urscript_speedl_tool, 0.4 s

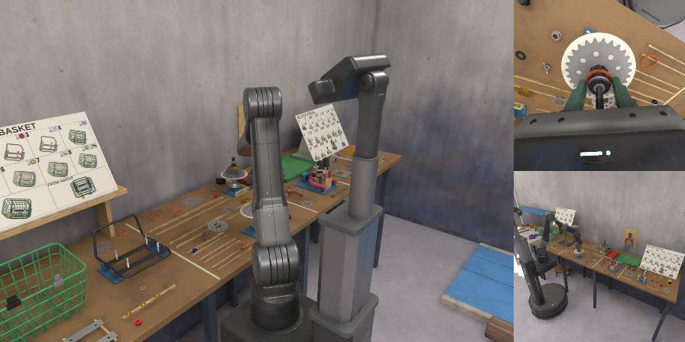R -12 679 1341, -15 99 3, -20 -1 -98, 41. Base. Camera 812, 0 38 93, 100 1 0

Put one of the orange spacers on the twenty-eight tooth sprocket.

speedl(in_tool([0.003, 0.000, 0.024, 0.00, 0.00, 0.00]), a=5)
rq_move(184)
set_base([0.000, 0.000, 0.000])
